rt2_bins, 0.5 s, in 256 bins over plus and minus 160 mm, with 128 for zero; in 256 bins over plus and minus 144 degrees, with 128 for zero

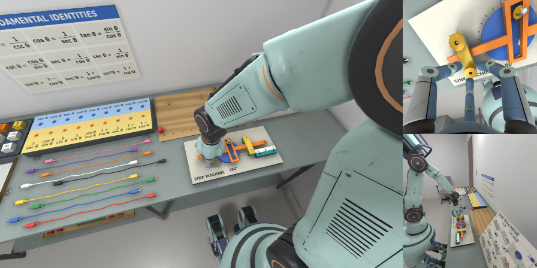R 290 104 70, 1 0 -100, -78 -63 0, 34, tips 0 -25 146, 22 12 146, -22 12 146. Base. Camera 45 193 635, 53 -13 -84, -24 -97 0

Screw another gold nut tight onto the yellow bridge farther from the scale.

0 128 128 127 128 128 180 193 128 128 128 128 128 128 128 128 128 128 128 128
